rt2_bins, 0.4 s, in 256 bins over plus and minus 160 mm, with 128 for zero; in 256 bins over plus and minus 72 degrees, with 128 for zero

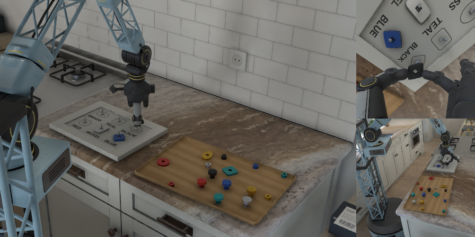R 751 -89 982, 7 3 -100, 94 34 8, 30, tips 0 -29 158, 30 112 167, 0 25 160, -30 110 168. Camera -863 -718 1913, 85 25 -47, 29 -96 2

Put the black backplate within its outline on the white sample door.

0 132 134 127 128 128 122 229 128 128 128 128 126 129 128 128 128 128 128 128
